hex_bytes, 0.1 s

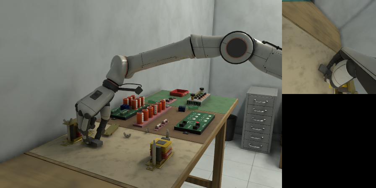R -179 385 897, -12 98 12, -70 0 -72, 7, tips 22 47 175, 24 89 177, 9 62 99, -14 57 88, -30 57 79. Camera 409, 0 23 97, 100 -1 0

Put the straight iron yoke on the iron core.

8687DA7A58287FF890FFF8008008008008008008008027ED80180D7E57F68047F2
